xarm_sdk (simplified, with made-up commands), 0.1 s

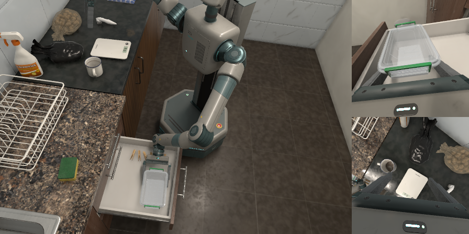R 562 -384 656, 20 -7 -98, -34 -94 0, 128. L 661 361 27, 58 64 -50, 74 -67 0, 128. Camera 978 792 1424, -41 -43 -80, -78 62 7
right.set_servo_cartesian([562.4, -383.7, 656.1, -179.9, -12.0, -19.9])
right.set_gripper_position(850)
left.set_servo_cartesian([660.6, 361.3, 27.2, -179.6, -60.0, 47.6])
left.set_gripper_position(848)

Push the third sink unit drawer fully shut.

right.set_servo_cartesian([562.4, -383.8, 656.1, -180.0, -12.0, -19.9])
left.set_servo_cartesian([658.5, 358.7, 28.5, -180.3, -58.9, 48.2])
